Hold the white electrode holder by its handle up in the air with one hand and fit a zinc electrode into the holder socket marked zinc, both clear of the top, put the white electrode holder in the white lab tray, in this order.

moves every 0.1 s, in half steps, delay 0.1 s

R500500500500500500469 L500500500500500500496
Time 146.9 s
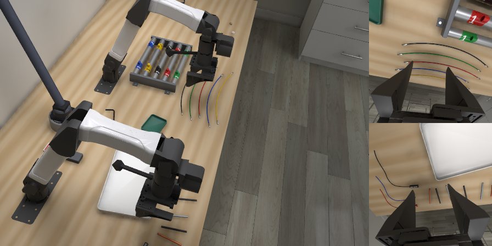C547 R498741390499600502525499597075 L534742533498600499525501597075

R522512503499496496500 L480504483
R553530509497488489460 L448510452501500504497
R581546516496482484474 L423512429503502505500
R597554524496480483500 L412510414501502502496
R599556525496478483500 L408508413501500502500
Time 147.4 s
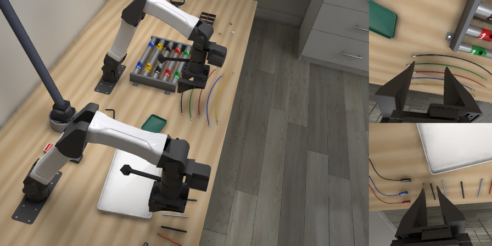C547 R506746391505600500519499598027 L526745525494600501525501597068

R595558524495478480500 L407508417501500502497
R570544517496484484500 L409510418499500504500
R538526512 L408512415499500504496
R517510504 L406510413499500504500
L405506417501500504500
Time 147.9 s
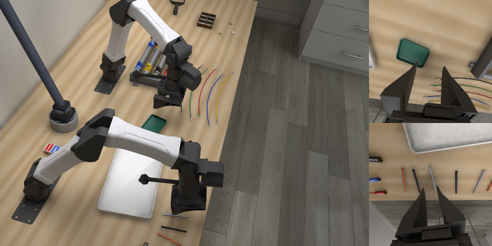C547 R524756396517599499506500600027 L502749502490599503527500596057

R508508502 L406504423500500506500
L401510424500500506500
L400514422502500509500
L400516420502500509497
L403514416502500509500
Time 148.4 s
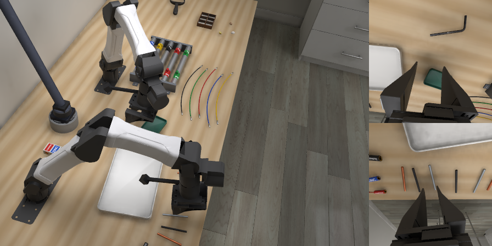C547 R524756396518598499506500600027 L478750484485599504527500596057

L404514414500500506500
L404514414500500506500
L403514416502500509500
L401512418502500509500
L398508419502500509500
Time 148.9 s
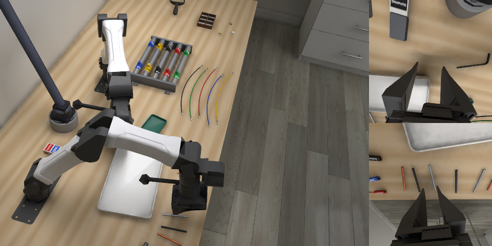C547 R524756396518598499506500600027 L456753464481598505528501596054

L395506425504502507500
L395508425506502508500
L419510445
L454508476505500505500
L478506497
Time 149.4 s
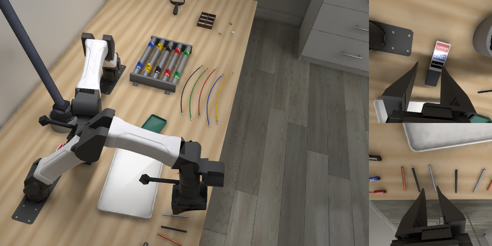C547 R524756396518598499506500600027 L435754446477597506528501596054

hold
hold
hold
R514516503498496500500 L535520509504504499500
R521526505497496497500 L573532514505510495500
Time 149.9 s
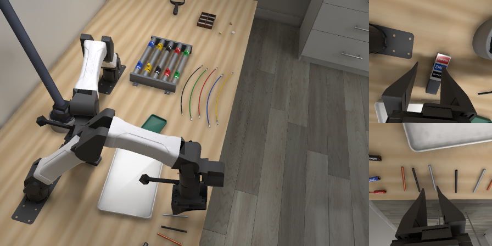C547 R524756396518598499506500600027 L434754446476597506529501596054

R523536508498496500500 L587540513504510491500
R519544507498496500500 L578542509502510492500
R509550504498496501500 L546542507
R504552501497496503500 L515544506505504497500
R500550502499498506500 L502548507
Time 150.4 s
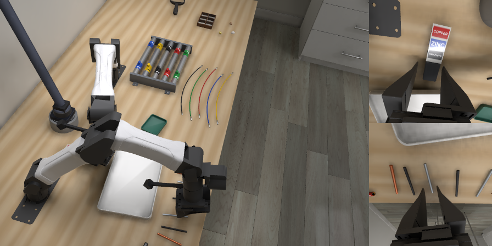C547 R528763397519598499504500600027 L449760447481598506536501593054

R500544502 L498548508
R495532503 L496538507
hold
R495524503
L499518504
hold
L505516503
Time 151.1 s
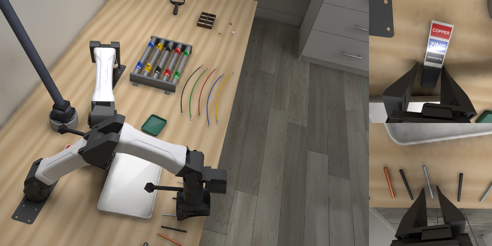C547 R529767397519598499504500600027 L449765448481598507536500593054

R495524503499498504487 L512516503502500499489
hold
R496526501
hold
R495524497497500505486 L508514502504500499460
L508514502502500499460
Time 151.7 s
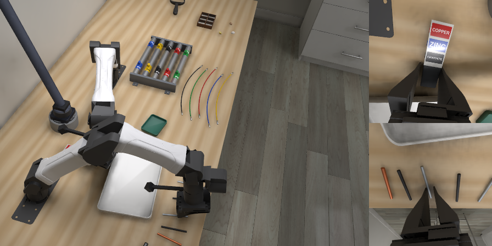C547 R529767398519598500503499600014 L449765448481598507536501593043

L506514501502500499490
L506514501502500499490
R495520495 L508510502502500499490
R497494495495500503500 L513482507500498498500
R495464495498502501500 L522452512499494498500
R484438504506508491500 L544428507491478496500
R473418516515516479500 L565412496479462495500
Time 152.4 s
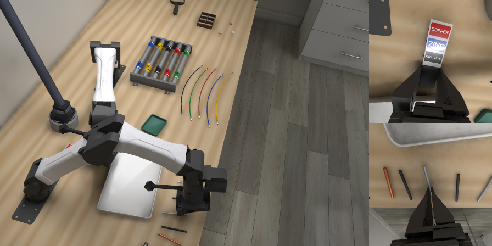C547 R528765398517598500504499600005 L451764450481598509535498594036

R464410522523524466500 L581416489471450493500
R462414521529530460500 L585428488469446490500
R457426524531532458500 L585438488471444491500
R456436526532530461500 L585442488471444493500
R454444528532530463500 L588446487471444493500
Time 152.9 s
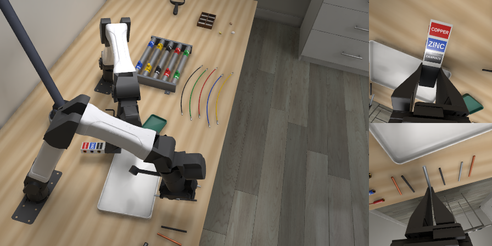C547 R519748403542590513520477595005 L469749447488598484496516599036

R453446525532530463500 L592444488471444493500
R453442523532528463500 L592442486469444492500
R455438524532528461500 L587442489469446490500
R454436526532530461500 L560454492477464492500
R453442530532528463500
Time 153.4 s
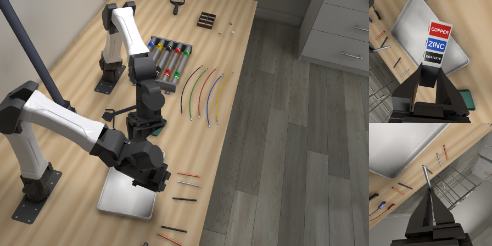C547 R509736409568571520530449580005 L488741445504593464458534584036

R454456534527524467500 L511478497
R458474535520518476500
R473488524512510486500
R491496512504504493500
hold
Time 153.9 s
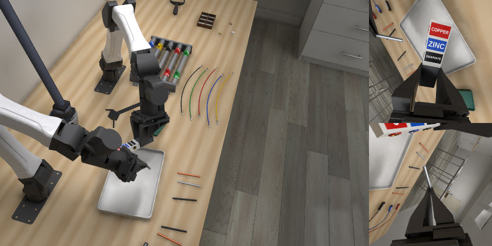C547 R498725416587547517529425560005 L493739445509592461450538578036

hold
R488498507499502498500
R476500513497502497500
R470504521
R471512526498502500500
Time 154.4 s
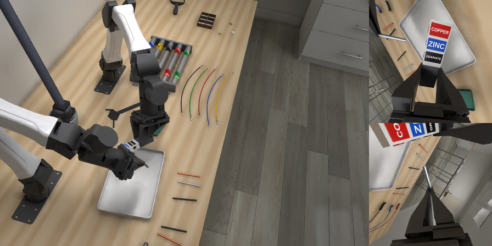C547 R496725418587546516528425560005 L493739445509592461450538578036

R475514525498502500500
R483514520
R489510512500502500500
hold
hold
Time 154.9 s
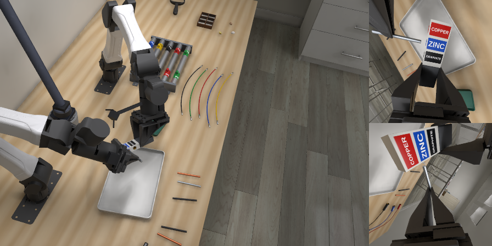C547 R491726423588544515527426561005 L493739445509592461450538578036

hold
R498514500505502505500
R496524501508502510500
R492520506504500507500
R489512510501500502500
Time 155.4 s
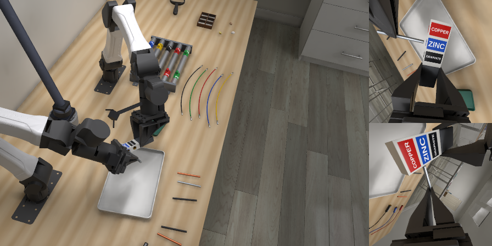C547 R491727423587546516529425560005 L493739445509592461450538578036

R484516515503498505500
R479522519504494509500
R480522516
hold
hold
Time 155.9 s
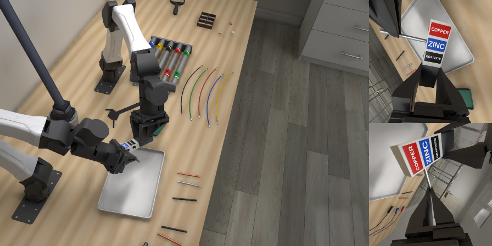C547 R489728425587546517529425559005 L493739445508592462450537578036

hold
R489510520504492507500
R491500527509490506500
R491494529510490502500 L509476488489496495500
R491490527508490500500
hold
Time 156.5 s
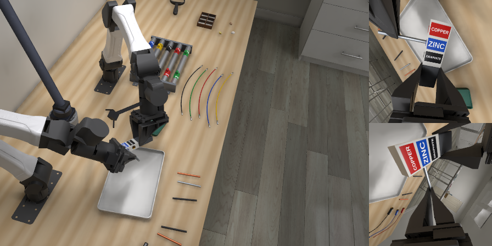C547 R489728427587546519528424558005 L492740446508593463450535579036

hold
R491496518504492501500 L515466483
R491500520503492503500 L515462483483496492500
R491500518 L515458483
L515456481
L515454479482496491500
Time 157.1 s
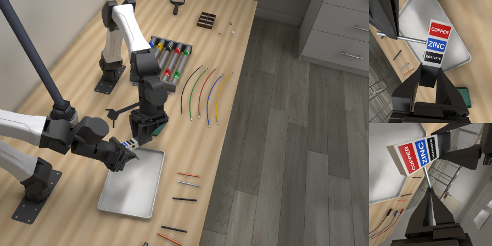C547 R489728427586546519527424559005 L492740447508593464450535579036

L517452480
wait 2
R492506515503492505500 L518452478
R492512515502494507500 L518450476
R493514513502494509500 L516448475479496493500
R491516510 L518446476
R491516510502494509500
